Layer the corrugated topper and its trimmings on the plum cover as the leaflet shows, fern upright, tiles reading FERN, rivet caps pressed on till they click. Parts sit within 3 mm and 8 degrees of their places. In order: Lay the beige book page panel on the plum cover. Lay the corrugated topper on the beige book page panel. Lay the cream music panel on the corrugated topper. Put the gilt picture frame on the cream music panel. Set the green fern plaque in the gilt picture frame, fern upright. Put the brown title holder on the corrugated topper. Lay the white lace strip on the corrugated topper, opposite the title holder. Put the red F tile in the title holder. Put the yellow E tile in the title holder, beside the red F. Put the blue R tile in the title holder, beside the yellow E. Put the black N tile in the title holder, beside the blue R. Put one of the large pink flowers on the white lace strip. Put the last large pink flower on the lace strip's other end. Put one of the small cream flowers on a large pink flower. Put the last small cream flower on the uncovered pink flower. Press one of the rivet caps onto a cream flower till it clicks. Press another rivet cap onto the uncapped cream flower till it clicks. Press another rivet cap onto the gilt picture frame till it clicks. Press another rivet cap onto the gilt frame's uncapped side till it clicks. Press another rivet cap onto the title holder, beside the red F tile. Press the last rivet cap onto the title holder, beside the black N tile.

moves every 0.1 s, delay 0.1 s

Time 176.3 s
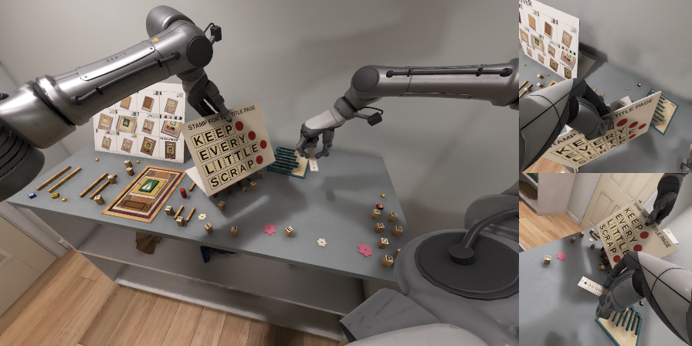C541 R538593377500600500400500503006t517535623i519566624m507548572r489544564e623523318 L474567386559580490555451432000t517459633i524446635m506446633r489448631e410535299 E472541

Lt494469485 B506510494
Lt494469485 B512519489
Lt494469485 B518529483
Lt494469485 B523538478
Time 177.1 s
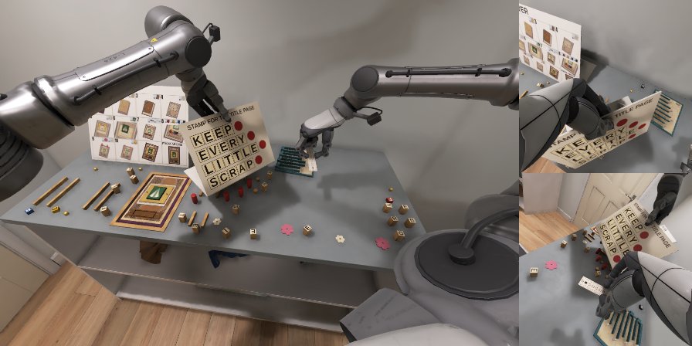C541 R538593377500600500400500503006t517535622i518567625m507548571r489545564e622524318 L474567386559580490555451432000t517459633i524446635m506446633r489448631e410536299 E472541

Lt494469485 B537558466
Lt494469485 B536557466
Lt494469485 B533553468
Lt494469485 B530548471
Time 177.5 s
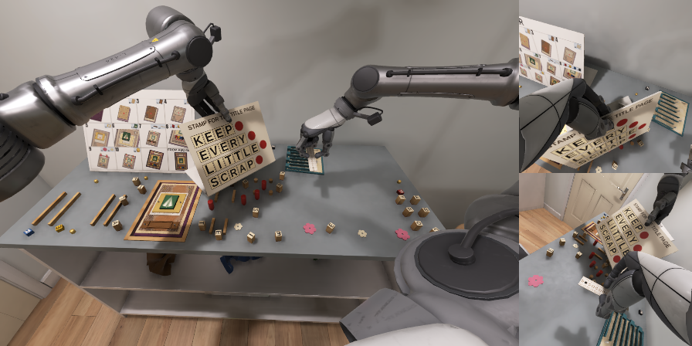C541 R538593377500600500400500503006t517535622i518567625m507548571r489545564e623523318 L474567386559580490555451432000t517459633i524446635m506446633r489448631e411535299 E472541

Lt494469485 B526542475
Lt494469485 B521534480
Lt494469485 B516526486
Lt494469485 B510516491
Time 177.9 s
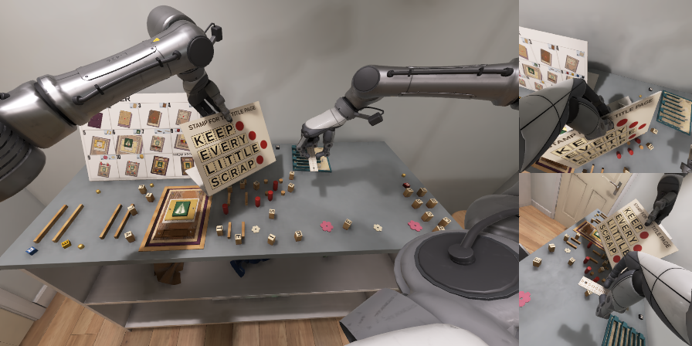C541 R539593377500600500400500503006t517535622i518567625m507548571r489545564e624523317 L475567386559580490555451432000t517459633i524446635m506446633r489448631e411535299 E472541

Lt494469485 B503506495
Lt494469485 B500500491
Ri501495497 Lt494469485 B500499480
Lt494469485 B500500467
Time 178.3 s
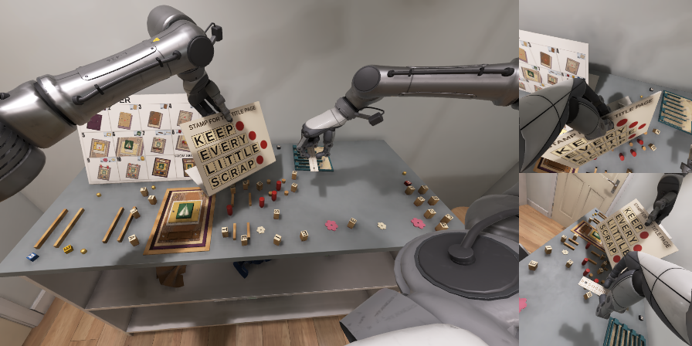C541 R539593376500600500400500503006t517535622i518567625m507548571r489545564e624523317 L475567386559580490555451432000t517459633i524446635m506446633r489448631e411535299 E472541

Lt494469485 B500500455
Lt494469485 B500500445
Lt494469485 B500500436
Lt494469485 B500500429
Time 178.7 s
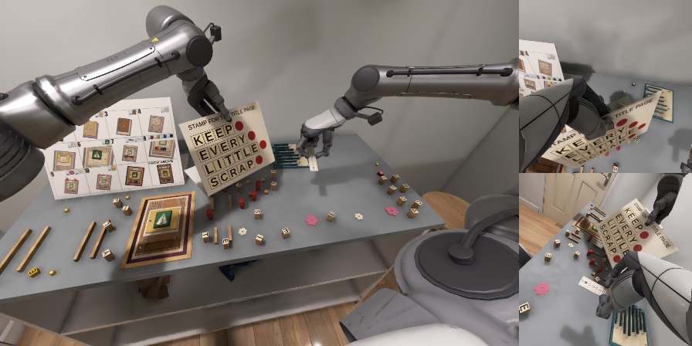C541 R538593376500600500400500503006t517535622i518567624m507548571r489545564e623523317 L474567386559580490555451432000t517459633i524446635m506446633r489448631e411535299 E472541

Lt494469485 B500500424
Lt494469485 B500500421
Lt494469485 B500500420
Lt494469485 B500500423
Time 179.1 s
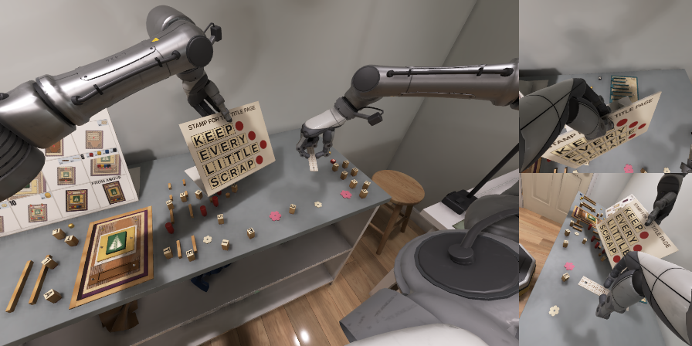C541 R538593376500600500400500503006t517535622i518567624m507548571r489545564e623523317 L474567386559580490555451432000t517459633i524446635m506446633r489448631e410535299 E472541

Lt494469485 B500500427
Lt494469485 B500500434
Lt494469485 B500500442
Lt494469485 B500500452
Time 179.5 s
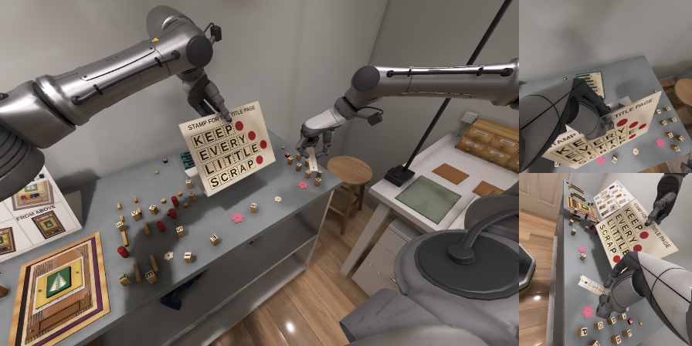C541 R538593376500600500400500503006t517535622i518567624m507548571r489545564e622523317 L474567386559580490555451432000t517459633i524446635m506446633r489448631e410535299 E472541

Lt494469485 B500500464
Lt494469485 B500500476
Lt494469485 B500500489
Lt494469485
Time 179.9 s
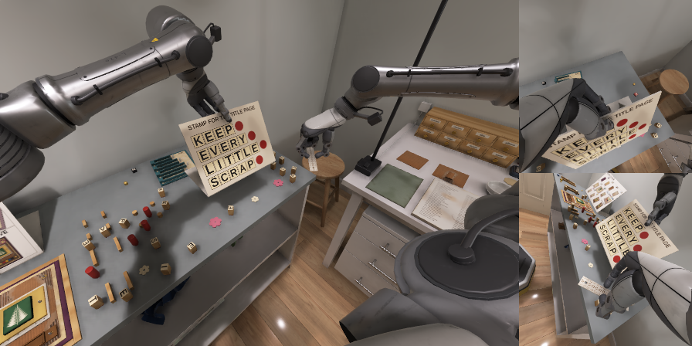C541 R538593377500600500400500503006t517535622i518567624m507548571r489545564e622523318 L474567386559580490555451432000t517459633i524446635m506446633r489448631e410535299 E472541

Lt494469485
Lt494469485
Lt494469485
Lt494469485
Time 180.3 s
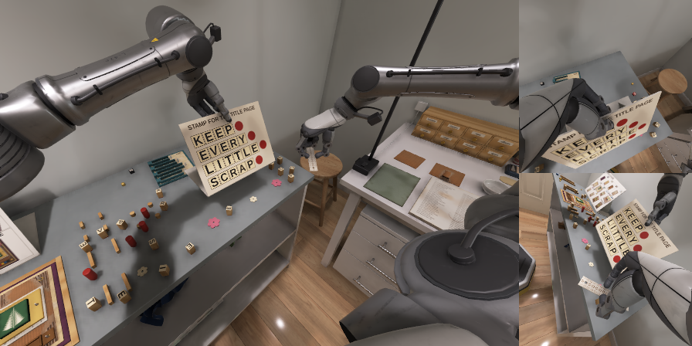C541 R538593377500600500400500503006t517535622i518567624m507548571r489545564e623523318 L474567386559580490555451432000t517459633i524446635m506446633r489448631e410535299 E472541

Lt494469485
Lt494469485
Lt494469485
Lt494469485
Lt494469485
Lt494469485 E506500
Lt494469485 E528500
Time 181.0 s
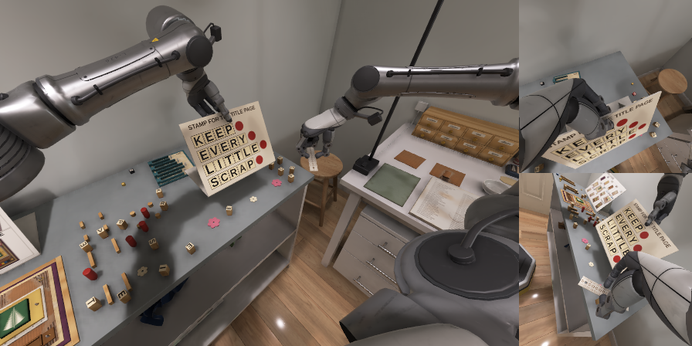C541 R538593376500600500400500503006t517535622i518567624m507548571r489545564e623523317 L474567386559580490555451432000t517459633i524446635m506446633r489448631e410535299 E472541

Lt494469485 E561500
Lt494469485 E594500
Lt494469485 E616500
Lt494469485 E621500
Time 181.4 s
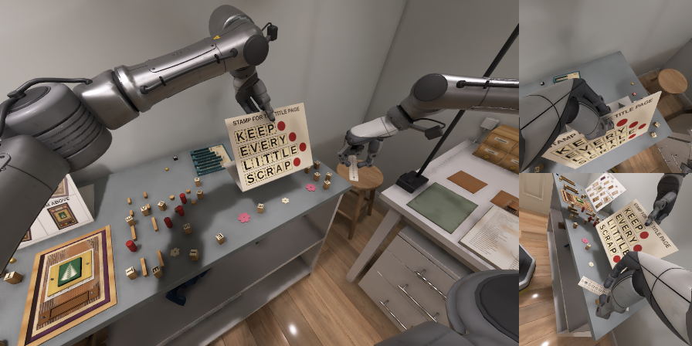C541 R574593362500600500404500528006t517535622i518567624m507548571r489545564e641523283 L515567388555580476536451420000t517459633i524446635m506446633r489448631e431535320 E487541

Lt494469485 E608500
Lt494469485 E578500
Lt494469485
Lt494469485
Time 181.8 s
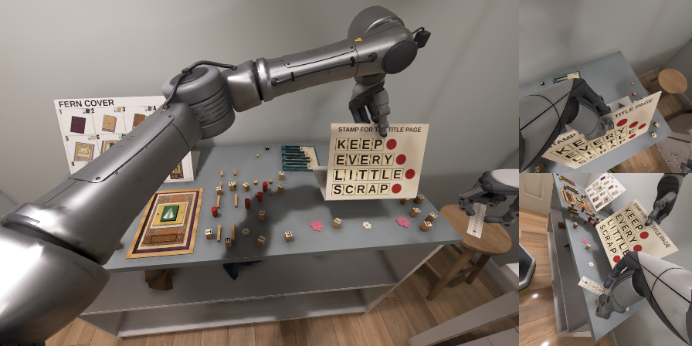C541 R623593319500600500425500566006t517535622i518567624m507548571r489545564e650523219 L579567367540580455499451413000t517459633i524446635m506446633r489448631e475535340 E512541

Lt494469485
Lt494469485
Lt494469485
Lt494469485
Lt494469485
L494500504t494469485
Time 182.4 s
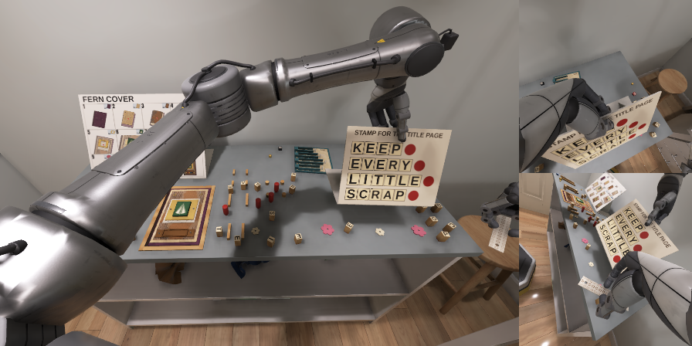C541 R626593314500600500427500569006t517535622i518567624m507548571r489545564e650523213 L585567364538580453496451413000t517459633i524446635m506446633r489448631e479535341 E514541

L487504514500499500500t494469485
L484513522500498500500t494469485
L486526524500498499500t494469485
L491536522t494469485
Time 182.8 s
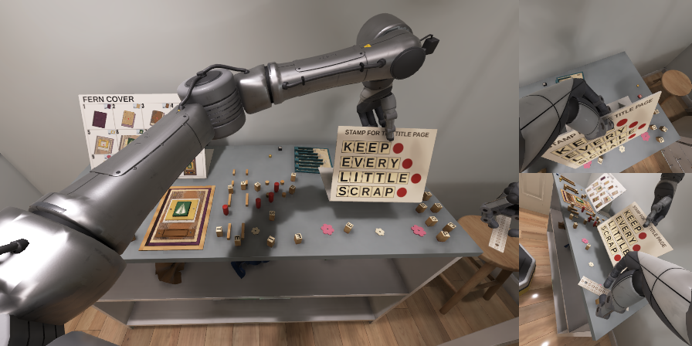C541 R626593314500600500427500569006t517535622i518567624m507548571r489545564e650523213 L580573371539580454497451413000t517459633i524446635m506446633r489448631e476540343 E514541

L495540519t494469485
L498535514t494469485
L499524508t494469485
L499515504t494469485
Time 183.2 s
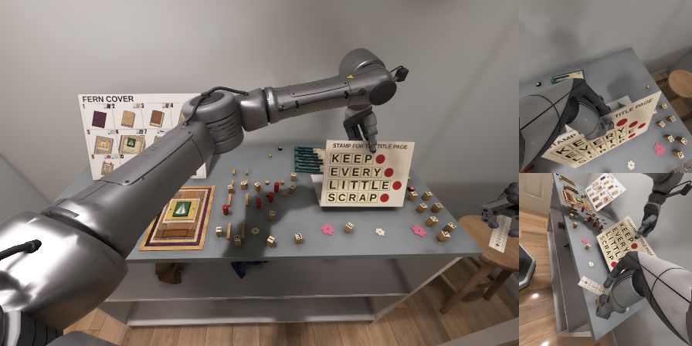C541 R626593314500600500427500569006t517535622i518567624m507548571r489545564e650523213 L579587378539580454497451413000t517459633i524446635m506446633r489448631e475547343 E514541

L498509503t494469485
L498507502t494469485
L498506502t494469485
L498505501t494469485
